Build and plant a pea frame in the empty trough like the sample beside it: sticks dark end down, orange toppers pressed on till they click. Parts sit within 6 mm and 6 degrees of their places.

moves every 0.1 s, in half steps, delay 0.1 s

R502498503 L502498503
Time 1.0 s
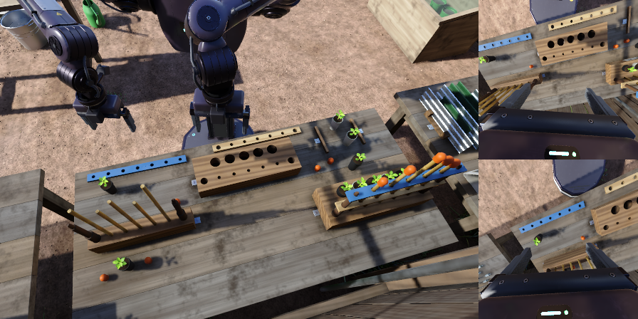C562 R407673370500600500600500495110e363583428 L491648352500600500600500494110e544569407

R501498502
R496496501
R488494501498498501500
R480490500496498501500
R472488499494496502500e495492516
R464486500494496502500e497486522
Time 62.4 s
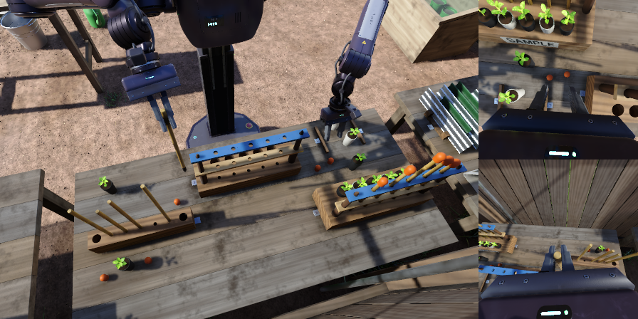C562 R468626342531571436410500456010e379593412 L592717392509594467404500473041e614618476

R601456561500488500500e561430488
R601462561500488500500e565434490
R601466561500490500500e571436493
R603468557500490500500e577434501
R605472553500488500500e581444500
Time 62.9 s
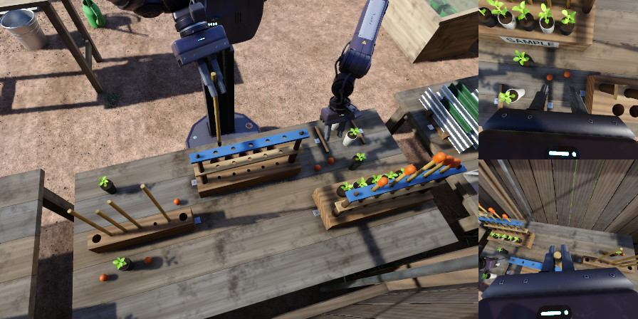C562 R497616359536571439415499448010e398573410 L593717392509594467404500473041e614618476

R608478551500488497500e586458494
R610484547500490497500e592466492
R610492541500490500500e599474494
R613500534500490500500e603484496
R611516525499490498500e601496493
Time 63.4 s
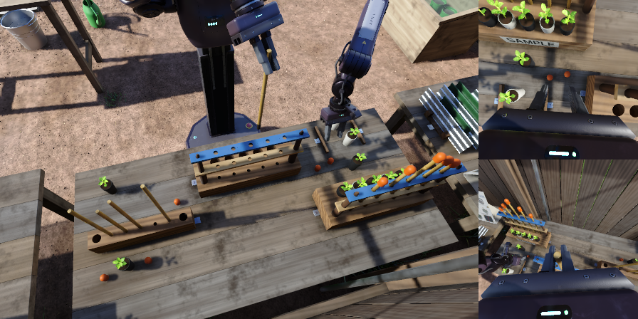C562 R528613371542571444420500440010e425564410 L593717392509594467404500473041e614618476

R600534518499492498500e594506490
R569548510499494498500
R535552503499496498500
R510540500
R496524501
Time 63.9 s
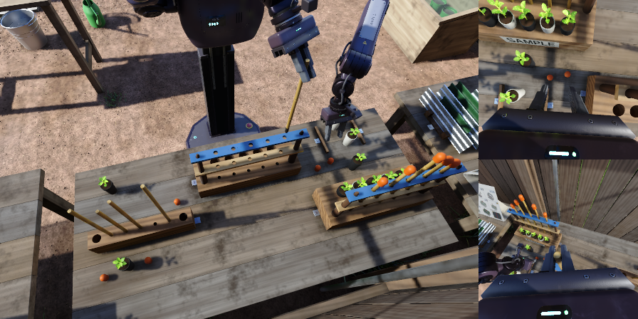C562 R546625373545570445423500436010e440567407 L593717392509594467404500473041e614618476

R494510502
hold
hold
hold
hold
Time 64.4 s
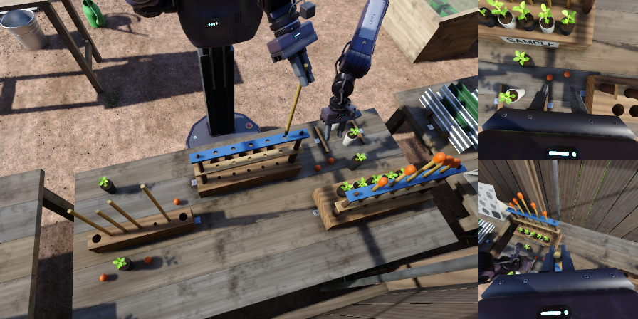C562 R546626373545570445423500436010e440568406 L593717392509594467404500473041e614618476

hold
R494498502
R491498502
hold
hold
hold
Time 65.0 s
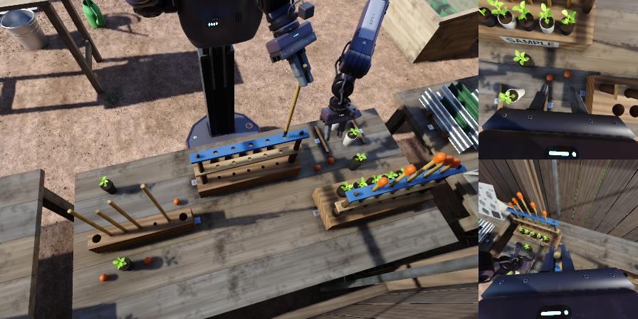C562 R545626373545570445423500436010e440568406 L593717392509594467404500473041e614618476

R498510501
R498524501
R498536501
R497544500
R496564501
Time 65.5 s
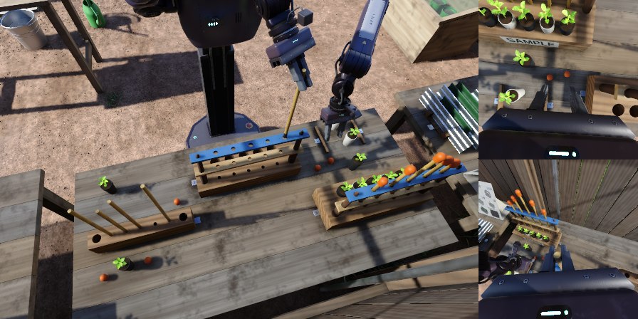C562 R545632373545570445423500436010e441570404 L593717392509594467404500473041e614618476

R497582502e517526479
R497592502e521530478
R497594502e523538474
R497596502e525542473
R497596502e527542476
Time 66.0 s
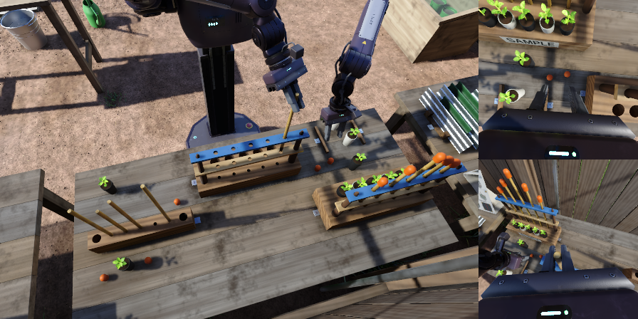C562 R545657372545570445423500436010e447579398 L593717392509594467404500473041e614618476

R497596502e528546478
R497594502e528548481
R497588502e526548482
R497578502e523544484
R496556501e518532491
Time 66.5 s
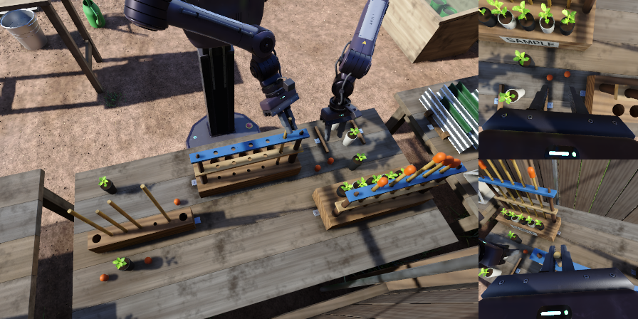C562 R545683373545570445423500436010e454591393 L593717392509594467404500473041e614618476

R497534502
R497514502
hold
hold
hold
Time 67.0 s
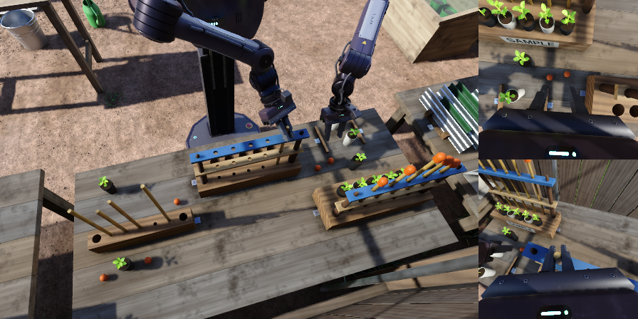C562 R545689373545570445423500436010e456594392 L593717392509594467404500473041e614618476

hold
hold
R498500501502500499518
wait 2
R497498502
hold
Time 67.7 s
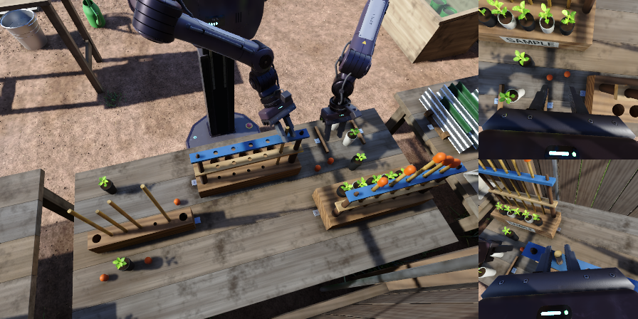C562 R545690373546570446423500436028e456594392 L593717392509594467404500473041e614618476

hold
hold
hold
hold
hold
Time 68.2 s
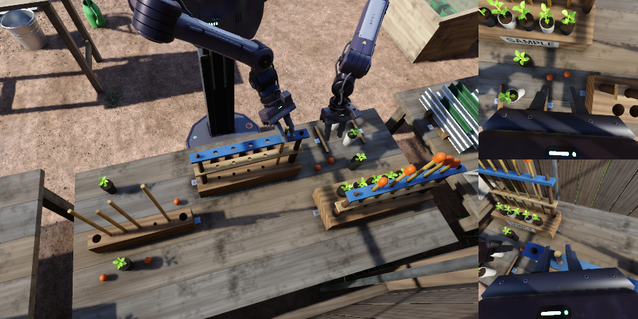C562 R545689373546570446423500436028e455594392 L593717392509594467404500473041e614618476

R500498500
hold
hold
hold
hold
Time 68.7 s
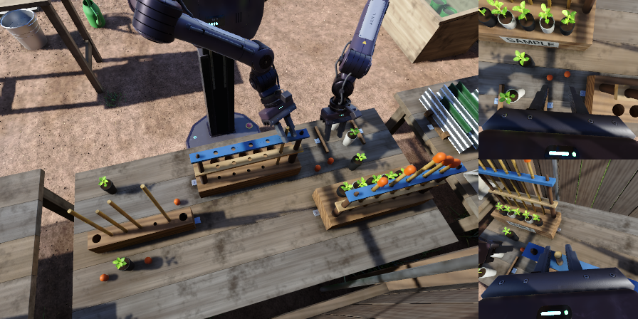C562 R545689372546570446423500436028e456594392 L593717392509594467404500473041e614618476

R488484514
R477470526
R465456530
R450452526498502501503
R423460502498504501500
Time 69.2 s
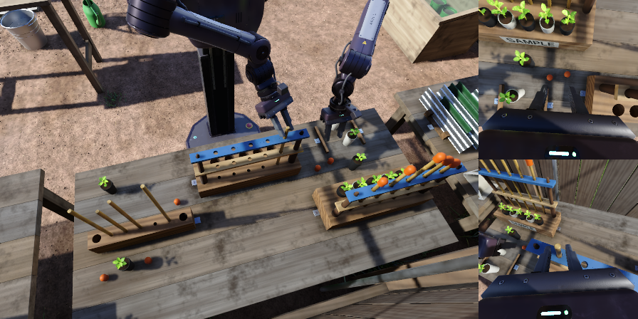C562 R540682377546570445423500436028e449588393 L593717392509594467404500473041e614618476

R398472473500506500500e405472498
R387480456502510499500
R385484450501510502500
R385486450501510502500e384498514
R388486450500512500500e385504521
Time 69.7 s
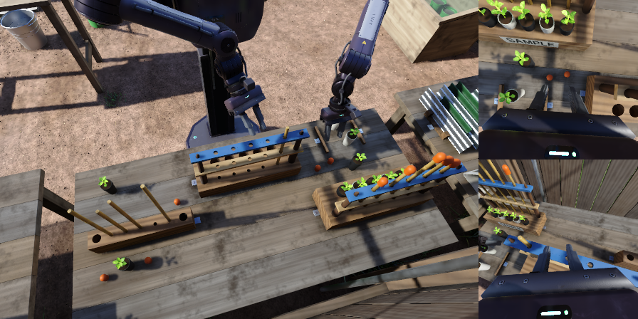C562 R512676368541571443419500442031e419583394 L592717392509594467404500473041e614618476

R390488449500512500500e375534521
R390490449500512500500e364568524
R385490447500514500500e374576537
R383490444500514500500e388570551
R386490444498514501500e404560559
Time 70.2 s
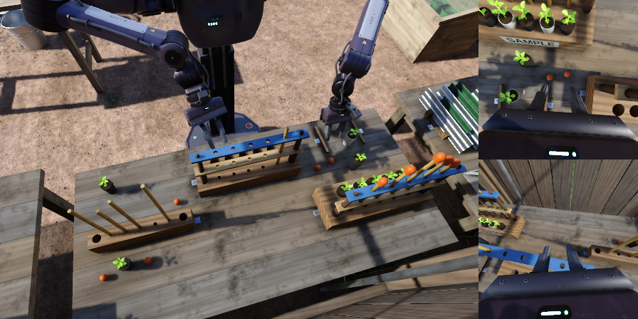C562 R481673353534571438412500452031e384599404 L593717392509594467404500473041e614618477

R388490447498514501500e419558563
R390490446500514500500e434556562
R389490445500512500500e450544556
R389492445500512500500
R390492443500512500500
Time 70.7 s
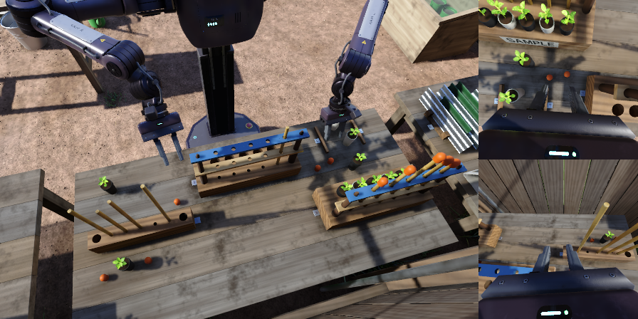C562 R450671337526571435407500463031e366613421 L592717392509594467404500473041e614618476

R390492443498512501500
R393492444498510501500
R401496448500510500500
R416500451500508500500
R442504461500506500500
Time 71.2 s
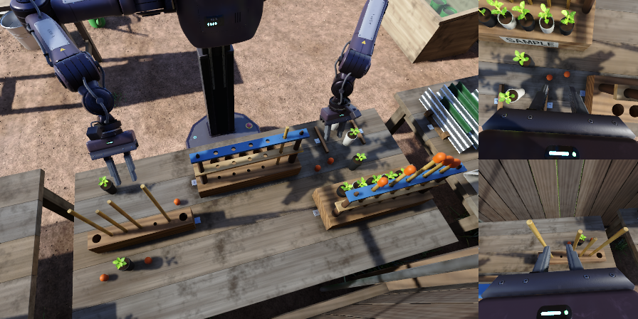C562 R422670321520571432404500472031e362618428 L592717392509594467404500473041e614618476

R470506475
R489502489
hold
hold
hold
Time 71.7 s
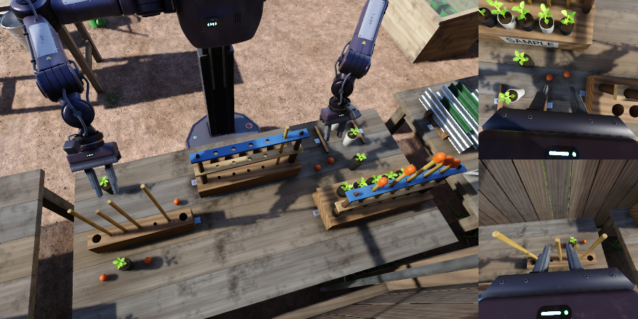C562 R415671316519571432404500474031e363618427 L592717392509594467404500473041e614618476

hold
hold
R502500503
hold
R502498503
hold
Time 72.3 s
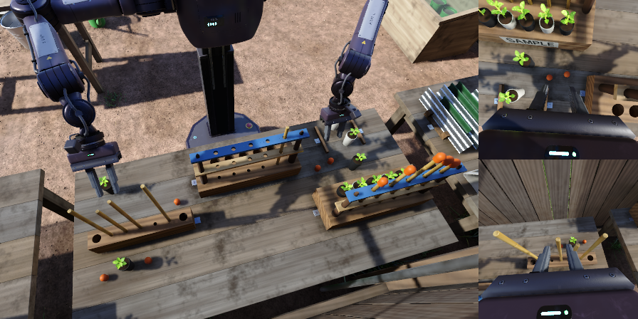C562 R416671316519571432404500474031e363618427 L592717392509594467404500473041e614618476

hold
hold
R503512490
R506526478
R510538467
R511540461
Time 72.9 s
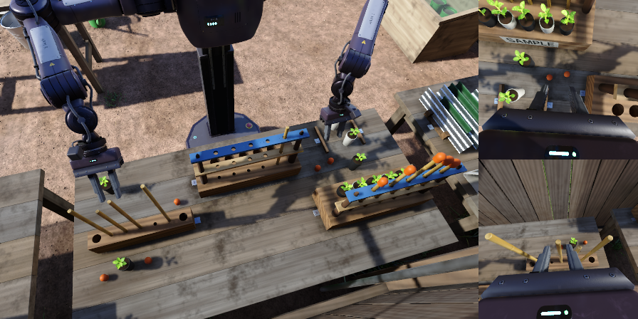C562 R417676311519571432404500474031e365616422 L592717392509594467404500473041e614618476

R508534468
R507522479
R504508492497500500500
hold
hold
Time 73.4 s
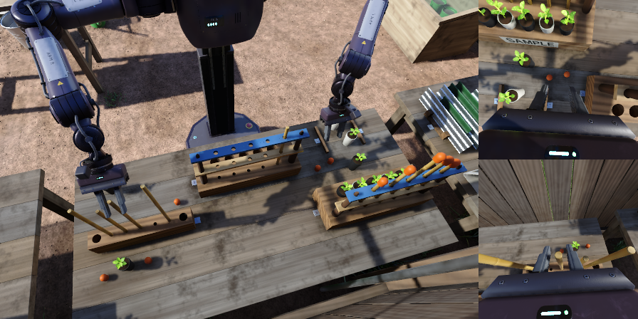C562 R419682305519570432404500474031e368615417 L592717392509594467404500473041e614618477

R500498503500500500469
hold
hold
hold
hold
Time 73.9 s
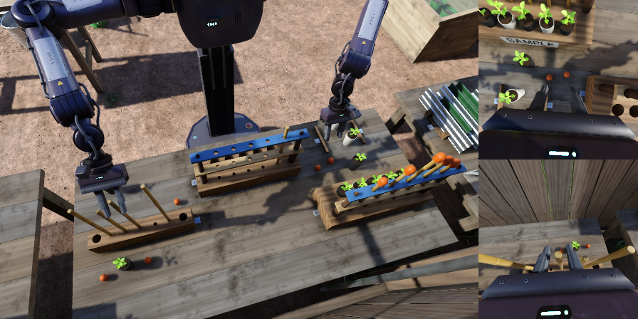C562 R419682305519571432404500474023e368615417 L592717392509594467404500473041e614618476

hold
hold
hold
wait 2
R500478503
R500456503
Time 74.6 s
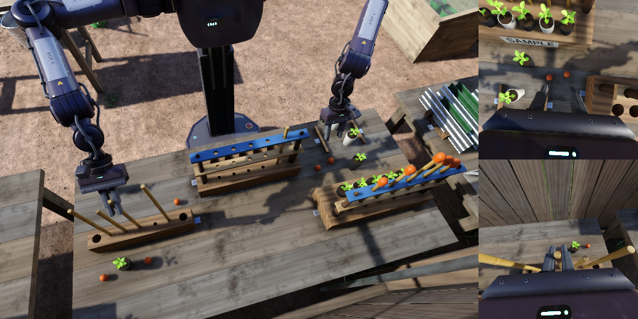C562 R419680305519570432404500474010e368615417 L592717392509594467404500473041e614618476

R500432503
R502416503
R514412512
R530418522500498500500e508474494
R555426538500494500500
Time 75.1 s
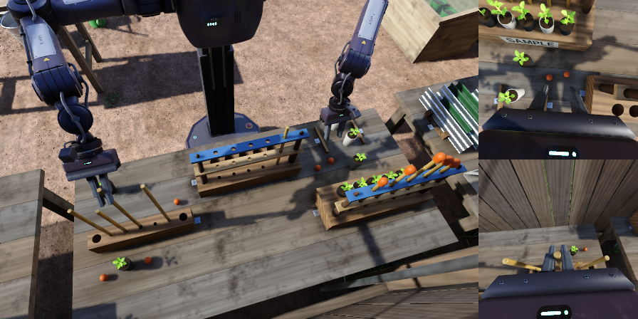C562 R422660308519570432404500473010e368611418 L592717392509594467404500473041e614618476

R575434554500492500500
R587440559500492500500
R589442560500490500500
R590444557500488500500e524464479
R593446554500488500500e530454477
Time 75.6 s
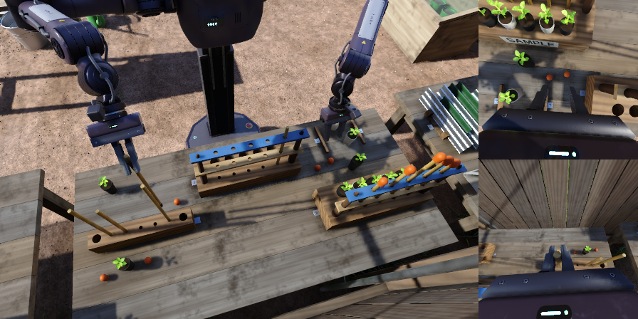C562 R445643323525570433407500464010e371604416 L592717392509594467404500473041e614618476

R595446553500488500500
R596446552500488500500
R598446551502488499500
R596448549502488499500
R595448550500488500500e558446477
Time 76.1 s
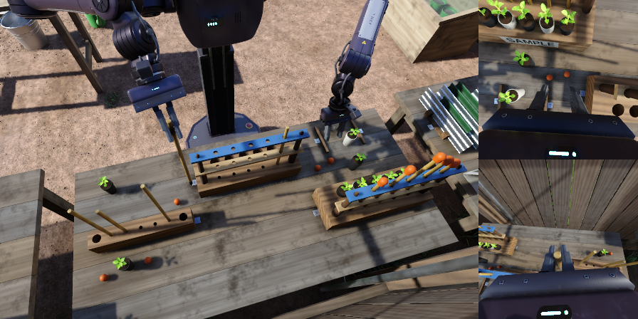C562 R471628336532570437411500454010e382592409 L592717392509594467404500473041e614618476

R596448552500488500500e562444482
R596450552500488500500e565448483
R596452552500488500500e569452484
R596454555500488500500e571454488
R594456556499488498500e572460492
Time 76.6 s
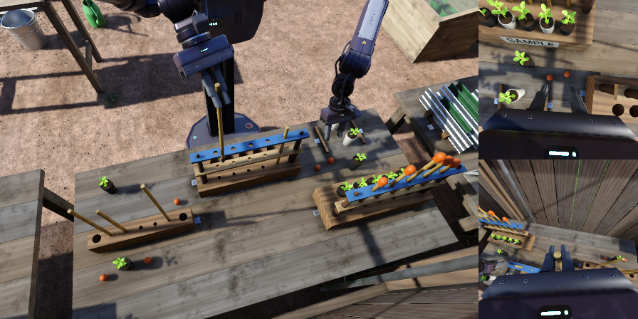C562 R499615351539571441417500445010e400577406 L593717392509594467404500473041e614618476

R595460558499490498500e576462497
R597466559500490500500e581464500
R595476558500490500500e581468503
R587492554499492498500
R563514539499494498500
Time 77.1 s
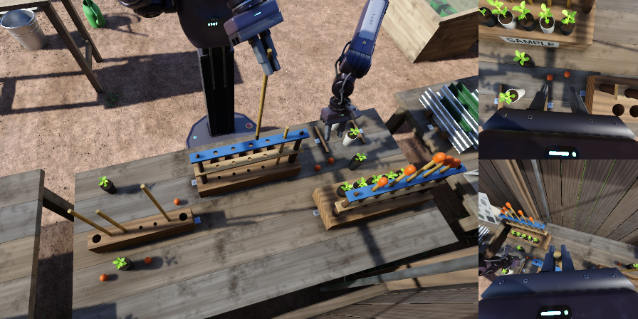C562 R526608366544571444422499437010e422567407 L593717392509594467404500473041e614618476

R534534521500494500500
R510534510
R498524504
hold
hold
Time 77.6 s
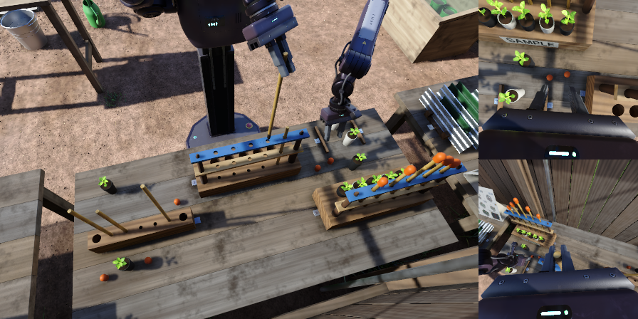C562 R531615369546571446424500435010e425569404 L592717392509594467404500473041e614618476

R498498504
hold
R496500501
hold
R493500501
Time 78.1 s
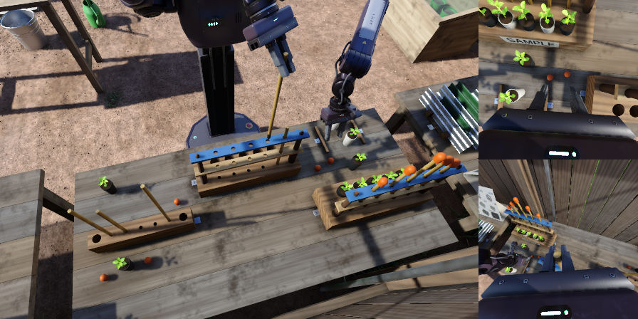C562 R531615369545571446424499435010e425569404 L593717392509594467404500473041e614618476

R492500499
R493498501
hold
hold
hold
R497512502
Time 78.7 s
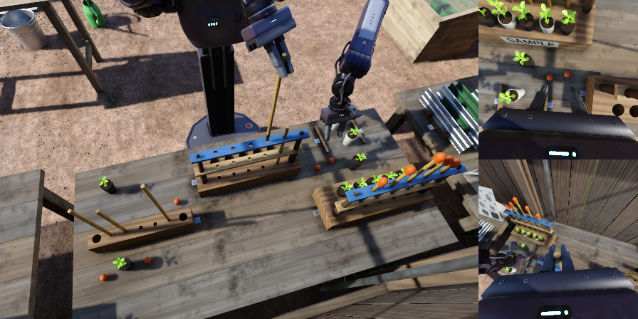C562 R530615369545571446424499435010e425569404 L593717392509594467404500473041e614618476

R498526501500500497500
R498536501
R497544502
R497562502
R497582502e508524478
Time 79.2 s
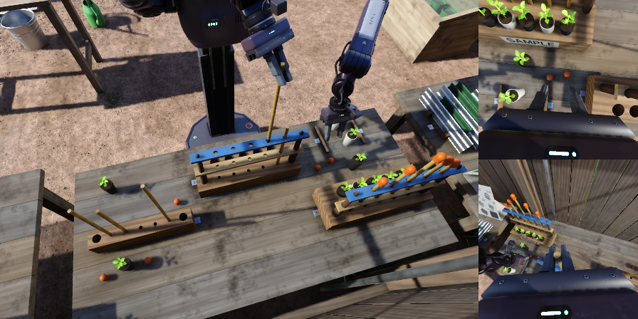C562 R530625369546570446424500435010e425574400 L593717392509594467404500473041e614618476

R497592502e513528477
R497594502e515534473
R497596502e516538472
R497596502e519540472
R497596502e520542474
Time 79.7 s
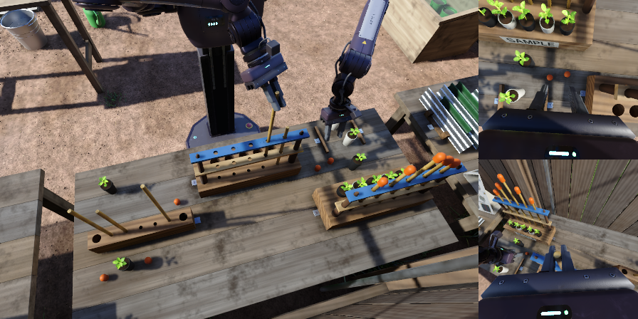C562 R530651369546570446424500435010e429582394 L593717392509594467404500473041e614618476

R497594502e522544476
R497590502e523544477
R497580502
R497556502
R497534502
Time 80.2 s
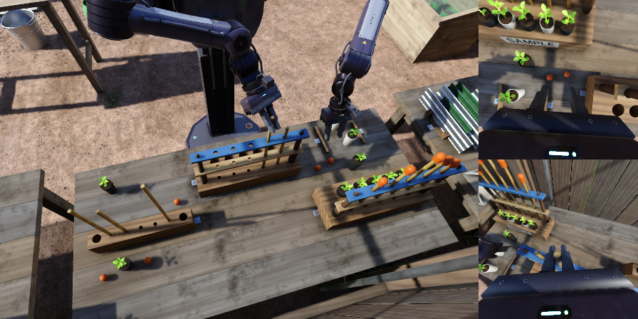C562 R530675369546570446424500435010e434593388 L593717392509594467404500473041e614618476

R497514502
hold
hold
hold
R497502500501500502518
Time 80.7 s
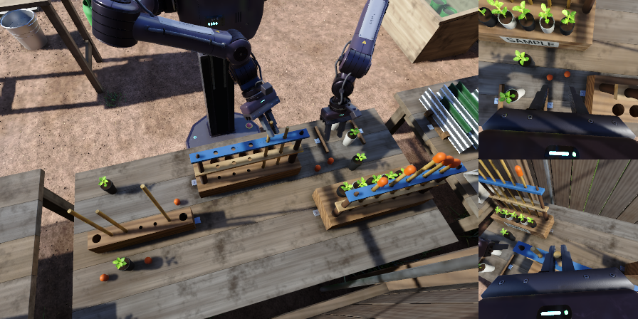C562 R530678369546570445424500435010e434594388 L593717392509594467404500473041e614618476

hold
hold
hold
hold
hold
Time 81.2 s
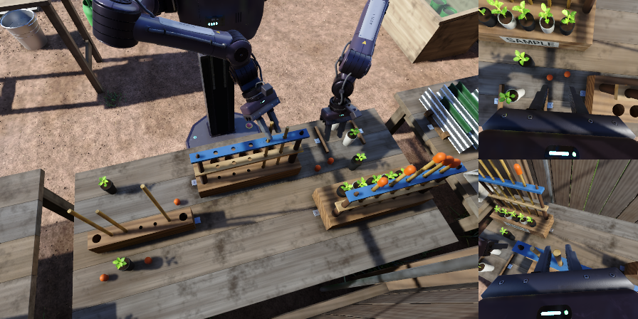C562 R530679369546570446424500435028e434594388 L593717392509594467404500473041e614618476

hold
hold
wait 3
R500496503
hold
hold
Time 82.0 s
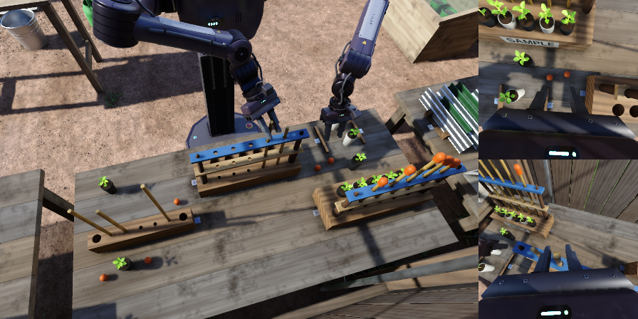C562 R531678369546570446424500435028e434594388 L593717392509594467404500473041e614618476

hold
R488484514
R477468526
R463456531
R447454526500504500503
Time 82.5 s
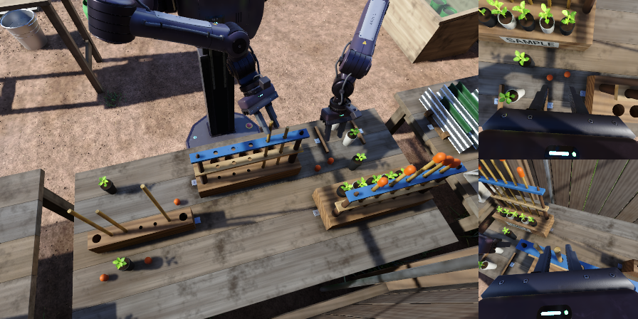C562 R526673373546570446424500435028e430590389 L593717392509594467404500473041e614618476

R422462497500508500500e429480517
R400476466500510500500e399496520
R390488446500514500500e385512521
R387492439500516500500e390522527
R388494437500516500500e396526535
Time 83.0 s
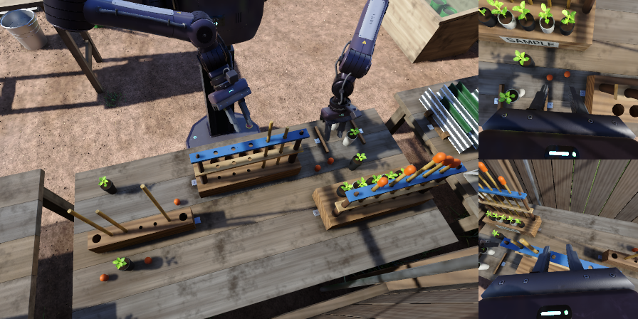C562 R500666363540570441417500444031e403590395 L592717392509594467404500473041e614618476

R391496438500518500500e404530539
R391496438500518500500e415534543
R390496436500518500500
R391498435500518500500
R390500433498518501500
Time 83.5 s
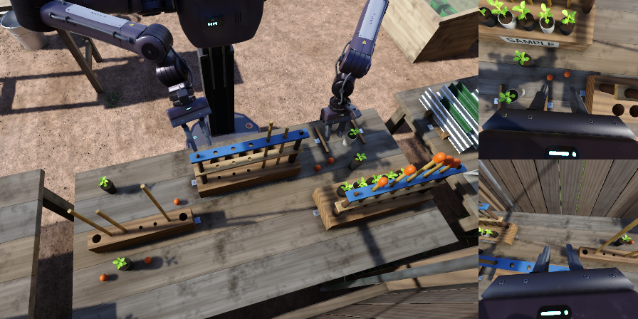C562 R471666345530570436409501459031e379601408 L593717392509594467404500473041e614618476

R393500434498518501500
R396500434500516500500e467524536
R403504436500514500500e477522526
R417504443500512500500e484528515
R444510457500508500500
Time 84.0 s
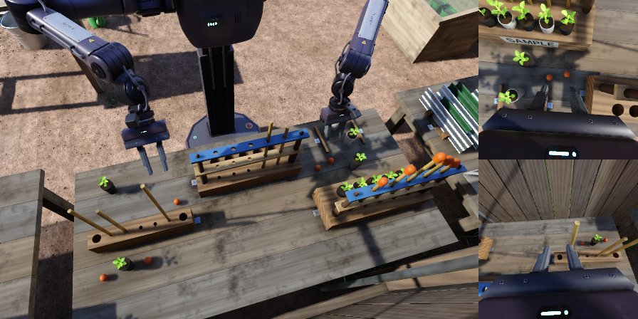C562 R443667327520571432404501472031e369610418 L592717392509594467404500473041e614618476

R471510472498504501500
R489504486498502501500
hold
hold
hold
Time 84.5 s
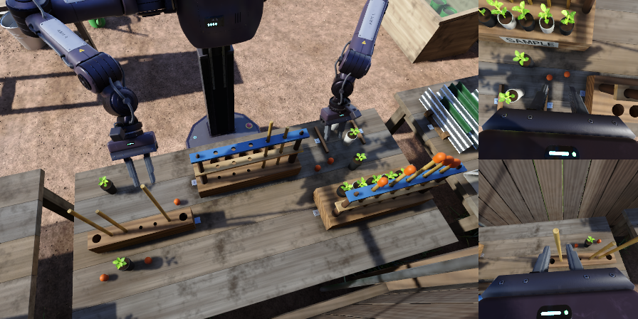C562 R440669323519571432404500474031e368611418 L592717392509594467404500473041e614618476

hold
hold
R502498503
hold
hold
hold
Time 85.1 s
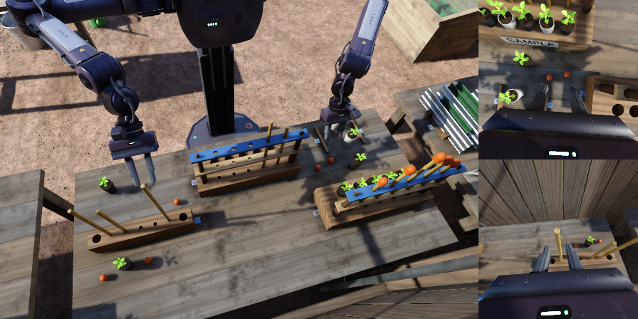C562 R440668323519570432404500474031e369611418 L592717392509594467404500473041e614618476

R504512489
R509526475
R510536464
R511540461
R508534468
